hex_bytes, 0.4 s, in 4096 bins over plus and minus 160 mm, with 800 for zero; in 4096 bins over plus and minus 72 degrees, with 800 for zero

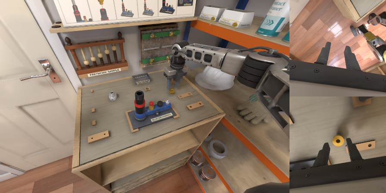R 158 407 506, 0 100 0, 94 0 35, 42. L -363 231 111, 0 100 0, 85 0 -53, 35. Base. Head -13 44. Camera 470, 0 69 72, 100 0 0

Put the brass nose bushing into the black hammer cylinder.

7EB80A8DC8008008009E0800800800800800800AE7800800800800800
